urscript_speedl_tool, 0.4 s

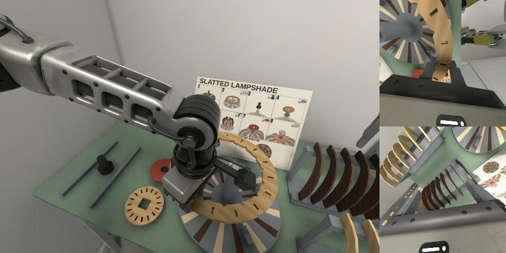R 412 232 196, 0 100 0, -66 0 75, 110. L 6 336 169, -1 100 0, -64 -1 -77, 34. Base. Head 2 38. Camera 504, 0 62 78, 100 0 0

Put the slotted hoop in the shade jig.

speedl(in_tool([0.000, 0.000, 0.000, 0.00, 0.00, 0.00]), a=5) # right
rq_move(0) # right
speedl(in_tool([0.062, -0.032, 0.165, 0.02, 0.01, 0.05]), a=5) # left
rq_move(254) # left
set_base([0.000, 0.000, 0.000])
set_head([0.00, 0.00])
